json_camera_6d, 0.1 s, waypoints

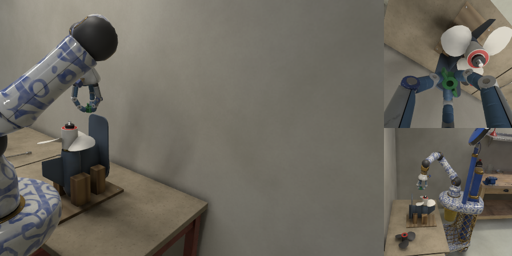R -365 -74 1016, -5 91 42, -89 -22 39, 20, tips 0 -15 146, 17 10 146, -17 10 145. Base. Camera 635, 9 -95 -29
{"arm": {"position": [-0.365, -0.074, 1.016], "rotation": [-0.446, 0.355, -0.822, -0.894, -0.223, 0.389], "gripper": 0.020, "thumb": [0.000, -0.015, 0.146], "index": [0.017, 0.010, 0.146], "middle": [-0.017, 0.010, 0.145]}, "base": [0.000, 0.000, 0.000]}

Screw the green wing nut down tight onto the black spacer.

{"arm": {"position": [-0.425, -0.073, 1.010], "rotation": [-0.434, 0.244, -0.867, -0.896, -0.212, 0.389], "gripper": 0.006, "thumb": [0.000, -0.002, 0.139], "index": [-0.003, -0.002, 0.135], "middle": [0.001, 0.002, 0.136]}, "base": [0.000, 0.000, 0.000]}
